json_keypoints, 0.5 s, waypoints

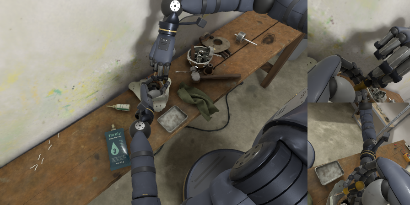R 492 58 194, 0 1 -100, -51 86 1, 33, tips 15 22 125, 23 71 125, 6 71 125, -10 41 66, -21 39 60. L 493 67 149, -3 -100 -8, -100 3 0, 14, tips 14 -31 125, 24 -60 125, 6 -60 125, -10 -42 56, -22 -42 51. Base. Camera 137 405 783, 41 -33 -85, -66 -75 -3
{"right": {"points": [492.5, 57.6, 313.6, 505.8, 35.4, 193.4, 478.9, 81.3, 193.7], "thumb": [15.2, 22.5, 124.7], "index": [23.3, 70.5, 125.3], "middle": [6.5, 70.8, 125.4], "ring": [-9.6, 40.5, 66.3], "little": [-21.3, 39.3, 59.5]}, "left": {"points": [496.7, 187.0, 158.4, 476.0, 67.9, 149.2, 510.2, 66.9, 149.2], "thumb": [14.5, -30.6, 124.6], "index": [23.6, -59.7, 125.0], "middle": [5.8, -59.8, 125.2], "ring": [-10.0, -42.3, 56.0], "little": [-21.8, -41.6, 51.4]}, "base": [0.0, 0.0, 0.000]}

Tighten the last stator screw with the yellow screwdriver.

{"right": {"points": [490.6, 62.9, 313.6, 510.8, 44.9, 193.6, 470.4, 80.1, 193.5], "thumb": [14.5, 21.6, 124.7], "ring": [-9.6, 40.6, 66.4], "little": [-20.7, 39.2, 58.7]}, "left": {"points": [496.6, 186.7, 158.3, 482.7, 67.4, 149.1, 503.0, 66.8, 149.0], "thumb": [14.9, -42.6, 121.5], "index": [22.6, -55.7, 124.0], "middle": [5.5, -53.2, 122.5], "ring": [-9.9, -43.3, 56.0], "little": [-21.8, -41.6, 50.4]}, "base": [0.0, 0.1, 0.001]}
